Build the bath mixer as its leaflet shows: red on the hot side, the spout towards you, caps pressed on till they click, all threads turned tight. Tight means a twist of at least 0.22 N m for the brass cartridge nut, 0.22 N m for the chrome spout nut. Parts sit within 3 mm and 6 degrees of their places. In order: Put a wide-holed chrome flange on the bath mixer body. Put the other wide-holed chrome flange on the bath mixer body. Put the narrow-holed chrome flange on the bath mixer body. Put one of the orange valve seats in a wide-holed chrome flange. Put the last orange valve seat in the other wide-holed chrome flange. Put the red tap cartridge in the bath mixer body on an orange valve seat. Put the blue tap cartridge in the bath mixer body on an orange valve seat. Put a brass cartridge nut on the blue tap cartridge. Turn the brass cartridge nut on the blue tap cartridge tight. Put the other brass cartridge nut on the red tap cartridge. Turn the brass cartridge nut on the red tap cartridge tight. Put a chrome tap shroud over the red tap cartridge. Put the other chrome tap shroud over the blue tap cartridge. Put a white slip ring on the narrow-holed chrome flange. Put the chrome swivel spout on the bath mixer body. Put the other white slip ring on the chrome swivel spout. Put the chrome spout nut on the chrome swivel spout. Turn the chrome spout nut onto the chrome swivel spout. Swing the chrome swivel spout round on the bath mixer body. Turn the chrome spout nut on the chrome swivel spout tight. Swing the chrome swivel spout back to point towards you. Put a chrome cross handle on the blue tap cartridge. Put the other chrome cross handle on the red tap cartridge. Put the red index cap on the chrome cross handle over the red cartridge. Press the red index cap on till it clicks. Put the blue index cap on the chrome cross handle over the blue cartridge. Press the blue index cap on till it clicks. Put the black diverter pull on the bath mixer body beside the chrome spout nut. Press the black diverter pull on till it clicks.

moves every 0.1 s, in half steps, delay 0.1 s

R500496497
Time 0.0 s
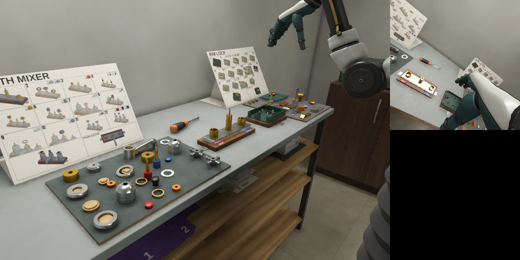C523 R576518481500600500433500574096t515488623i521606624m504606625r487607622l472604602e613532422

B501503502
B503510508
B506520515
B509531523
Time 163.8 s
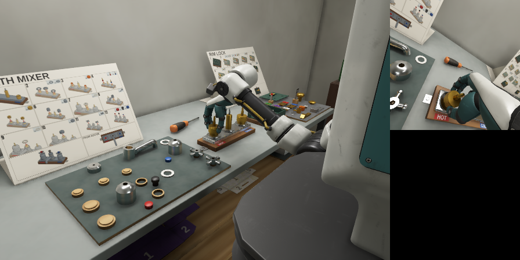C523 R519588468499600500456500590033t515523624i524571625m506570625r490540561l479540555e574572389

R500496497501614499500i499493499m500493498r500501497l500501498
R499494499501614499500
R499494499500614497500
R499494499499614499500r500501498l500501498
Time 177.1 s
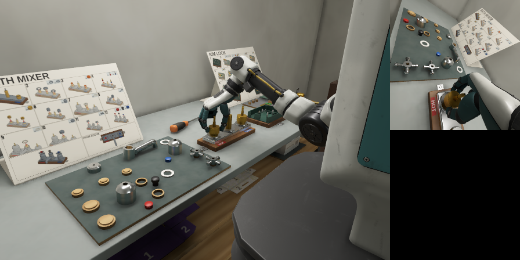C523 R518589468501600500400501498036t515521624i524571625m506571626r490541566l479539560e585560407

R500496497500608500500i499492498m500492497r500500497l501500497
R499496499500608500500t502516496i498490498m500490497r500500497l501500497
R499496499503608500500r500500497
R499496499501608499500r500500497l500500498
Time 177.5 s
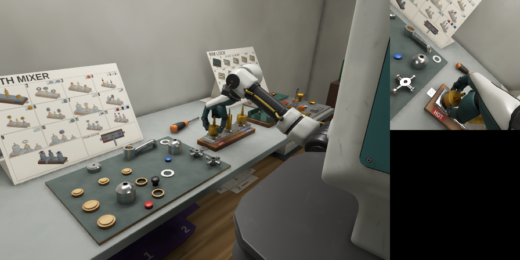C523 R519589468500600499427501568033t515523624i524571625m507571625r490540563l479539556e583569395

R499496499501608499500t502517496r500500497l500500498
R499496499500608497500
R500494497500608497500r500501497l500501498
R499494499500608497500
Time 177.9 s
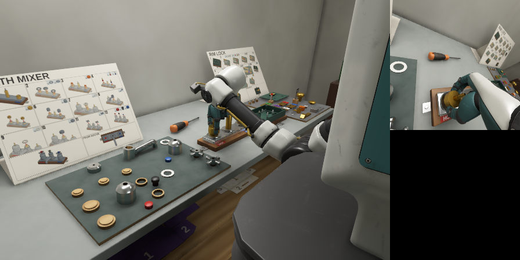C523 R519589468499600500496500600033t515523624i524570625m507570625r491540559l479539554e564572384

R499494499501608499500
R499494499501608499500r499501498l500501499
R500494497500600500500t502513497i499494499m499494498r499501499
R501494499500564500500t501504500i500498500m500498500r500501500
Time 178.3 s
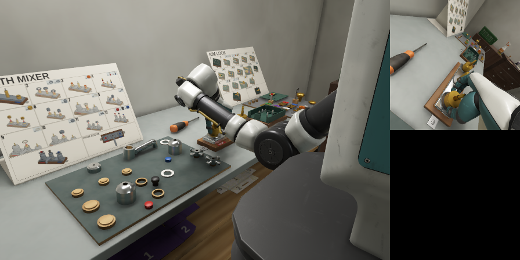C523 R519589468500600500568500573033t514522624i523570625m507570625r490541557l479540552e548563388

R501494499499516499500t501499500i500501500m500501500r501499501l500499501
R500494497499460499500t501497500i500503500m501503500
R500496497500416500500i500503500
R501498496500396500500
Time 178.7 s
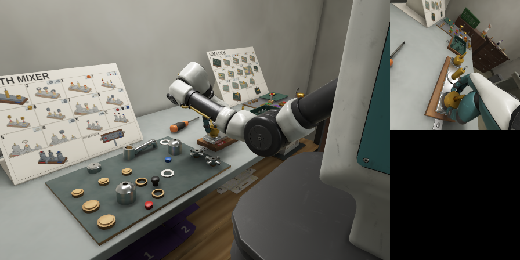C523 R518588468500600500579500562037t514520624i524571625m506572626r491541557l478540552e545559390

R503498497500390500500m500501500
R500496497500392500500r500499502l501500502
R500496497500392500500i500501500m499501500l501499504
R500498497500390500500r499501504
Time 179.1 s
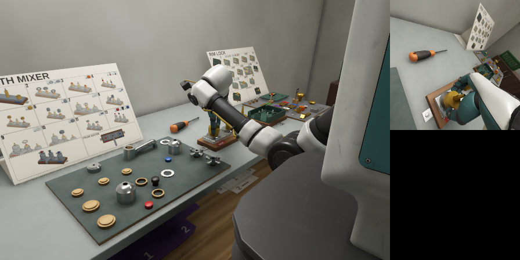C523 R519589468500600500513500599039t514519624i524573625m507574625r491541558l478540553e560570384

R500498497501398501500t501505500i500496500m500495500r499500507l500499505
R500496497500436503500i500495500m500495500l500500504
R499496496499482501500
R497498497500522500500i500498499m500499499r500500501
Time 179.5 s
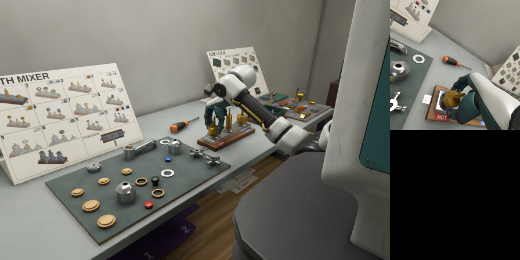C523 R519588468500600501449500586035t515521624i524572626m506571626r490540565l479539559e576572389

R499498496500546500500t500510498i499495499m500496498r500501498l500501498
R499496496500558500500t502517496i499493498m500494497r500500497l501500497
R500496497500558500500t503517496m500493497r500500497l501500497
R500496497500538500500t504517496i499491498m499491497r500500497l501500498
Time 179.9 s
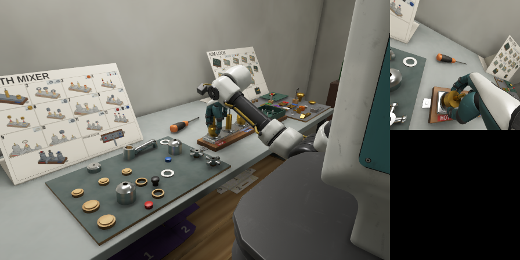C523 R519589468500600500473500596034t513522624i524571625m506571625r490541564l479540558e570572386

Rr500500497l500500498
Rt506516497r500500497l500500498
Rr500500497l500500498
Rt507522494i498489498m500489497l500501498
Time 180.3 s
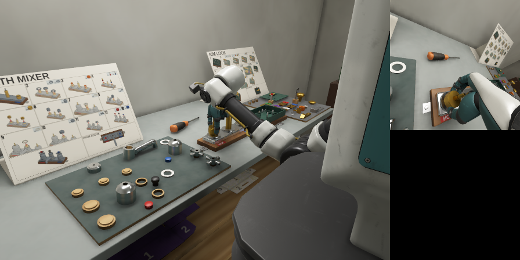C523 R519589468500600500489500599032t512523624i524570625m506570625r490540561l479539555e566572385

R499496499500504500500t508538485i497481494m500482493r500501498
R497496497500510500500t510549475i496474491m500476490l500501498
R497496497500520500500r500501498
R497496497500530500500t511548476
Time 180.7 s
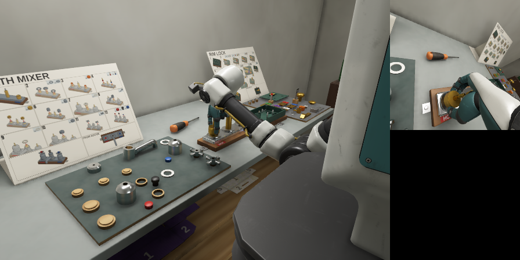C523 R519589468500600500490500600031t512523624i524570625m506569625r490541558l479540553e565572384

R497496497500536500500t511544479i497476492m498478490r499501499l500501499
R497496497500536500500t511539484i497480494m498481493r499501499
R499496499500536500500t511532489i497484496m498484495l500501499
R499496499500534500500t509521495i498489498m499490497r500501499
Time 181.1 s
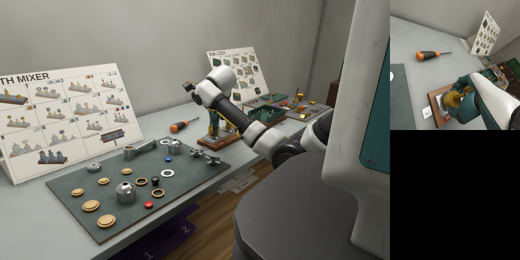C523 R519589468500600500514500599030t511524624i525570625m507570625r490542557l478541551e559570384

R499496499500522500500t503508499i499496499m500496499r501500500
Rt500499500i500501500m501501500r500499501l500499501
R500496497t501498500i500503500m501503500r500499501
Rt501496500i500505500m501505500
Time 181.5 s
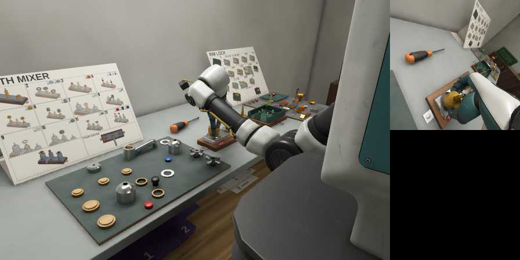C523 R519589468500600500529500596033t509522624i525570625m507571625r490542556l478542551e556569384

Rt504495500i500506500m500505500r500499504l501498502
Rt504498500i499503500m499503500l501497503
Rt504500500i499499500m499499500l501499505
R500496497500494500500t502502500r500501504
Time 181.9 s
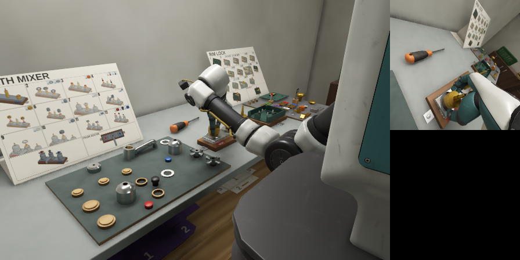C523 R518589468500600500530500595044t513517624i524576625m507576625r490540560l478539553e556569384

R500496497500456500500t501502500l500500502
R501498499500422500500r500500504l500500502
R503496497501440501500r500500502
R501494496501476501500r500500502l501500502
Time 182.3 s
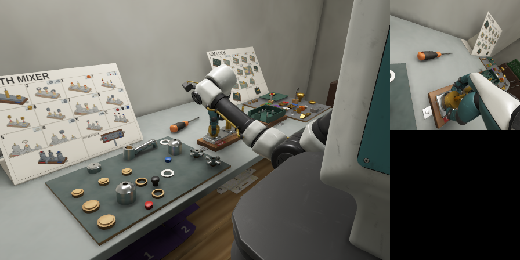C523 R518589468500600499509501600040t514519624i524574625m507574625r490541563l478539557e562571384

Rr500500501
Rt501504500i500495500m500495500
hold
Rt500504500i500495500m500495500
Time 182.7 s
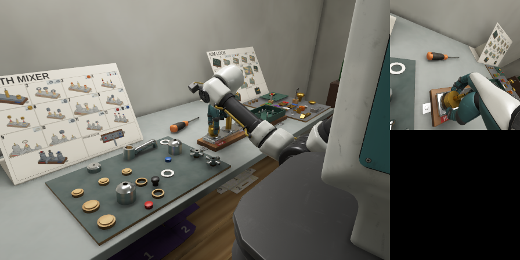C523 R518588468500600500490500600039t514519624i524574625m507574625r490541566l479539559e565572385

Rt501509498i499496499m500495498
Rt503530491i498486496m499486494r500500498l500501498
Rt505547478i497476491m499477489r500500497l500500497
R500496497500502500500t506550474i497473490m499475488
R500496497500512500500t507550474i497472490m499474488r500500497l501500498
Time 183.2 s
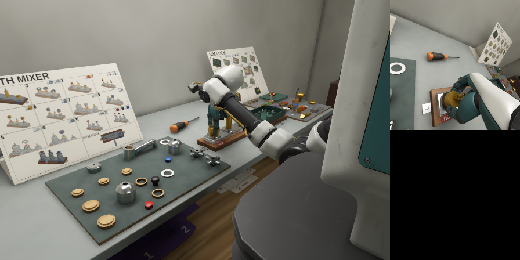C523 R518589468500600500491500600031t515524624i524570625m506570625r490541564l479539557e565572385

R500496497500524500500t506548475i497473490r500500497l501501498
R499496499500530500500t506545479i496476492m498476490l501501498
R499496499501530499500t506539483i495480493m498479492r500500497l500500498
R500496497501518499500t507532488i495485495m498483494l500500498
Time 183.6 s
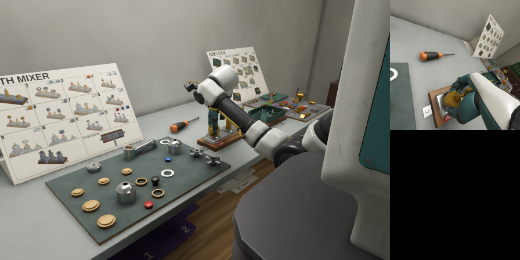C523 R518588468500600500508500600030t511524624i526568625m508571625r490541561l479540554e562571384

Rt509524493i496489497m498487496r500501497l500500498
Rt510517496i497492498m498490497l500501498
Rt510513498i498494499m498492498r500501498
Rt510513498i498494499r499501498
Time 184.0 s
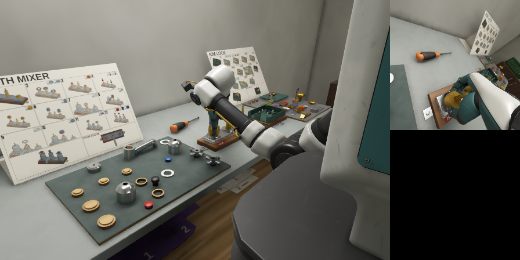C523 R518588468500600500512500599032t511523624i524569625m507571626r490541558l479540552e560570384

Rt509520495i498491497m499489496l500501499
R503498497500502500500t509529491i497485496m499485495r499501499l500501500
Rt509534487i497482494m499482493l500501500
R501496499500504500500t510540483i497479493m500479491
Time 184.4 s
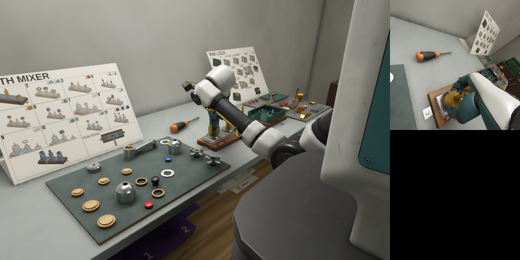C523 R518589468500600500512500599031t513523624i524569625m506570625r490542556l478541551e560570384

R501496499500512500500
R501496499500520500500m500480492
R500496497500524500500t510537485i496481494m498481492
R500496497500524500500t510534488i495483495m498483494
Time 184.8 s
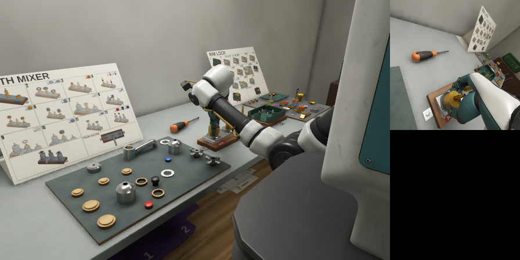C523 R518589468500600500521500598031t513524624i526569625m507570625r490543556l478542551e558570384

R500496497500516500500t511529490i496485496m499485495
Rt511525493i496487497m500487496
Rt511522494i497488497m500488496
Rt511520495i497489498m499490497
Rt511518496i497490498
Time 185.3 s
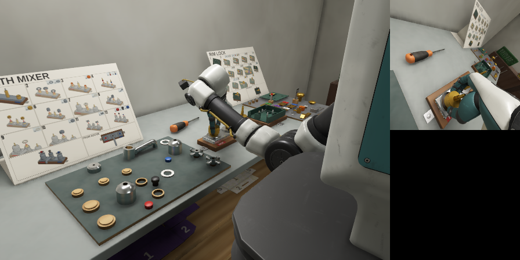C523 R518588468500600500529500596032t513523624i525569626m506571626r490543556l478542551e556569384

Rt511522494i497488497m499488496
Rt511525492i497487496m500487495
Rt511528491i497486496m500486495
R503498497500504500500t512531489i497484495m499484494
R503496497500512500500t512534488i497483495m499483494
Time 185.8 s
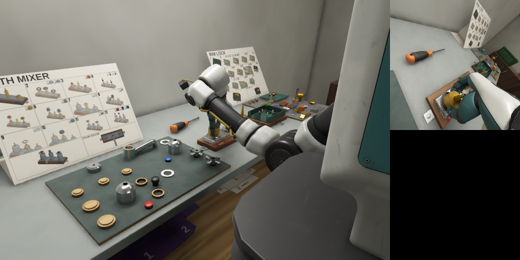C523 R518588468500600500529500596032t513523624i524569625m506570625r490543556l478542551e556569384

R501496496501522499500
R500498497501526499500t511533488
R500496497500526500500t511531489m500484494
Rt512530490i497485496m500485495
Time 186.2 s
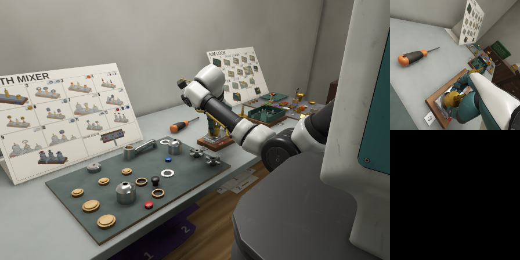C523 R518588468500600500541500591031t513523624i525569625m506570625r490543556l478542551e554568384

R503498497500508500500t512528491m499486495
Rt513527491i497486496
Rt513526492i496487496m499487495
Rt513525492
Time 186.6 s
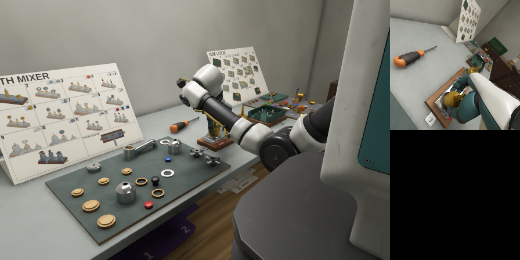C523 R518588468500600500545500589032t513523624i525569625m506570626r490543556l478542551e553567385

Rm500488496
R501496496
Rt513528491i497486496m499487495
R501496496500504500500t514530490i497485496m499485495
R501496496500514500500
R501496496500522500500
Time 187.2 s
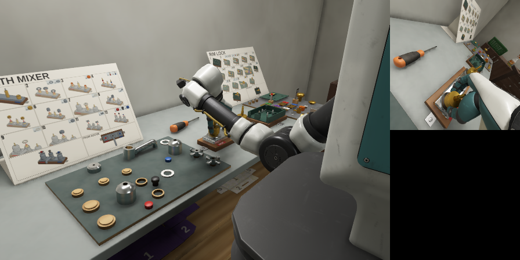C523 R518588468500600500546500589032t513523624i524569625m506570625r490543556l478542551e553567385

R501498496500526500500
R501496496500526500500
R501496496500518500500
R504498496499510499500t507527491
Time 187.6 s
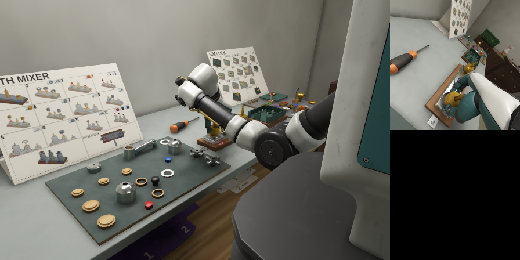C523 R518588468499600500559500581031t520524624i524569625m507571626r490543556l478542551e550565386

Rt502524492
Rt497520494i498487496
Rt495519494i498488496m499486495
hold
Rt494519495i498489497
R506496492t494520494m500486495
Rt495516496i498492498m500489497
Rt499506499i499497499m500496499
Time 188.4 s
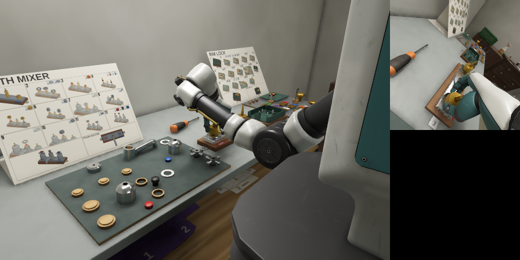C523 R518588469500600500561500580028t524526624i524567625m506571626r490543556l478542551e549564387

Rt501499500i500501500m500501500
Rt500497500i500503500m500503500
Rt499495500i500504500m499505500
Rt493494500i499505500r500499502l501498502
Rt490495500i499504500m500502500r500498506l501497503
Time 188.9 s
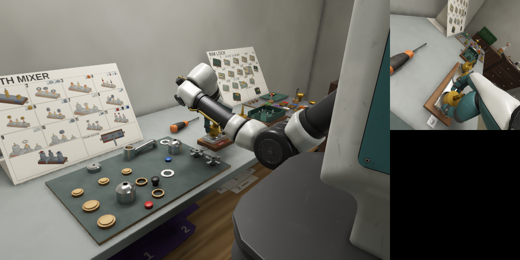C523 R519588468500600500561500579036t526522624i525572625m506574626r490543556l478542551e550564386

Rt491497500m501499499r500500505l500498505
Rt495500500i500501500r500499503l500499504
Ri500499500r500500502
Ri500499500r500500502l501500502
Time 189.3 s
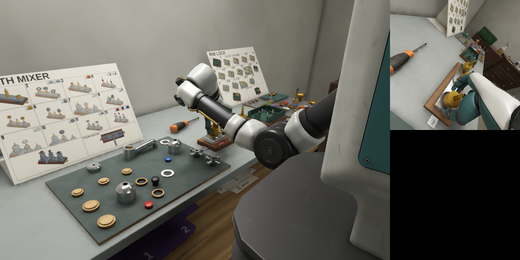C523 R518589468500600500561500579042t515518624i524575625m506575625r490541562l478539557e549564387

Rr500500502
Rr500500502l501500502
R500494497t500494500i500506500m500506500r500500502
R500482497t500492500i500508500m500508500r500500502l500500502
R500464497
R500442497r500499501
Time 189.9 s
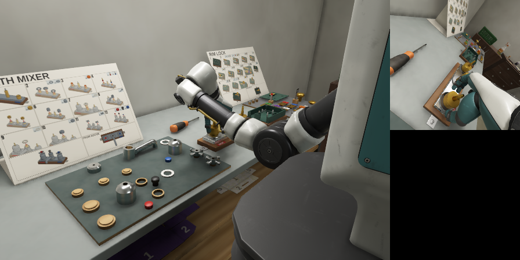C523 R518586468500600500561500579053t515513624i524581625m507581625r490541565l479539559e549564387

R500426497
R500424497
R500436497
R500452497
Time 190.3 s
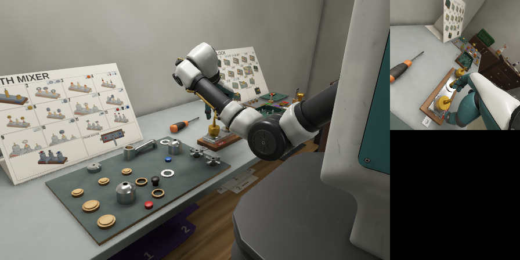C523 R518573468500600500561500579057t515511624i524583625m507583625r490540566l478539560e546560390

R500468497
R500484497
hold
hold
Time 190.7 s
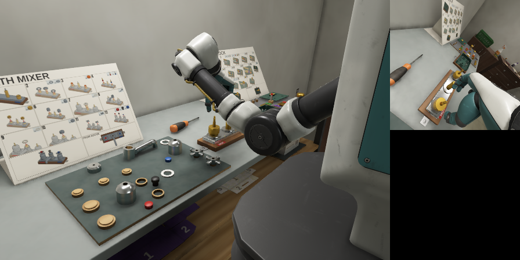C523 R518568468500600500561500579057t515511624i524583625m507583625r490540566l478539560e545558392

B500501501
B499508506
B496521516
B493535527
B491544534
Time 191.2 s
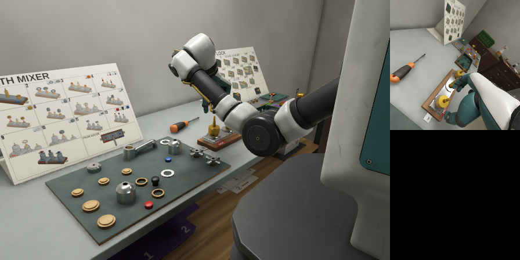C523 R514568465500600499559501580057t515511624i524583625m507583625r490540566l478539560e540558388

B491549538
B491548537
B492541532
B494530523
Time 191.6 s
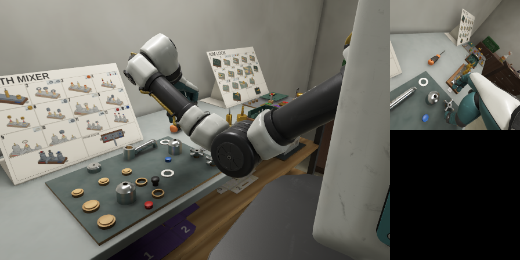C523 R485567438500600500550500587057t515511624i524583625m507583625r490540566l478539560e522558367

B497515512
hold
R506500508
hold
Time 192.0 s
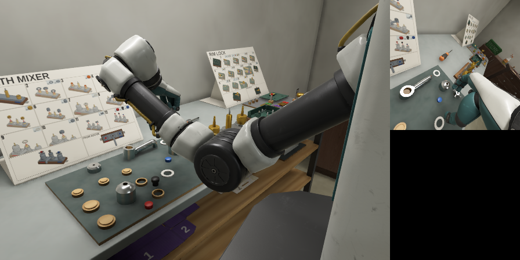C523 R476567428500600500546500589057t515511624i524583625m507583625r490540566l478539560e516558359

hold
hold
hold
hold
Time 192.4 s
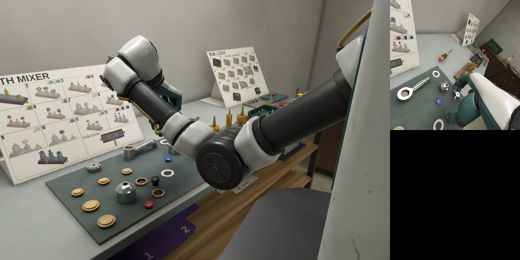C523 R476567429500600500546500589057t515511624i524583625m507583625r490540566l478539560e515558359

hold
hold
hold
R497486492500496500500
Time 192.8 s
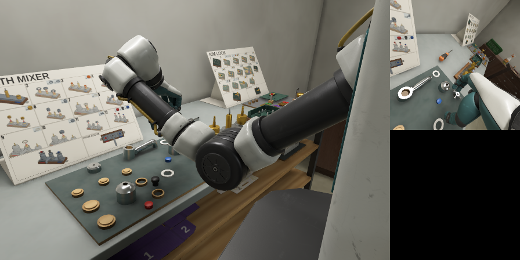C523 R476568429500600500546500589057t515511624i524583625m507583625r490540566l478539560e515558359

R497476486500490500500
R494482480500480500500
R493498476500470500500
R491508472500464500500
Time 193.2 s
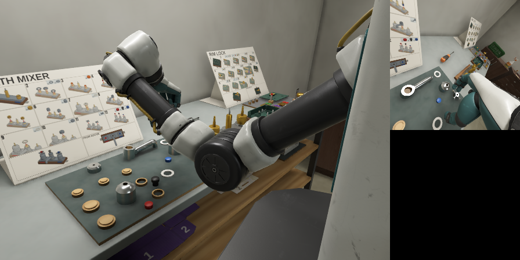C523 R476565427500600500539500592057t515511624i524583625m507583625r490540566l478539560e515558357

R489510469500462500500
R489510469501462501500
R489510469501462501500
R489510469500464500500
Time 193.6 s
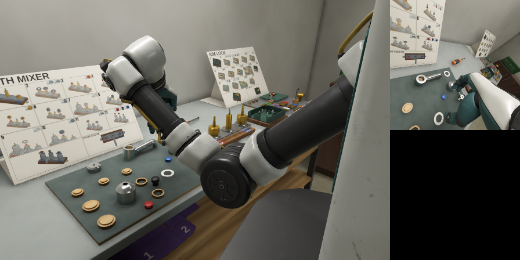C523 R473567422500600500513500599057t515511624i524583625m507583625r490540566l478539560e518563351

R489510469500464500500
R489510469500462500500
R489510469500462500500
R489510469500464500500
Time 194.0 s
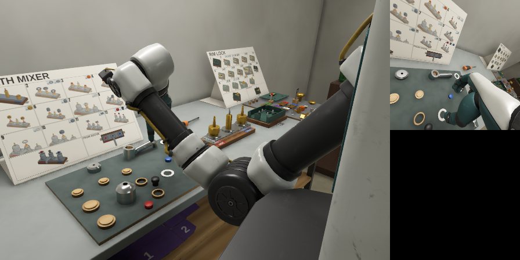C523 R471570416500600500486500599057t515511624i524583625m507583625r490540566l478539560e521567346

R490510467501464501500
R490510467500462500500
R489510469500462500500
R489508469500462500500
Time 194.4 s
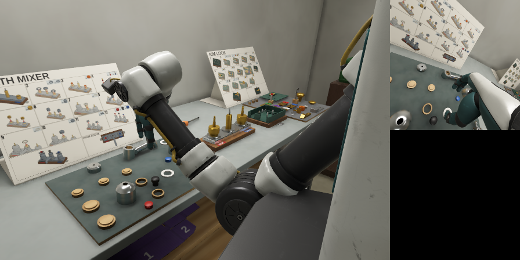C523 R468573409500600500459500591057t515511624i524583625m507583625r490540566l478539560e524570341

R489510469500464500500
R490510470500464500500
R490510470499462501500
R490510470499462501500
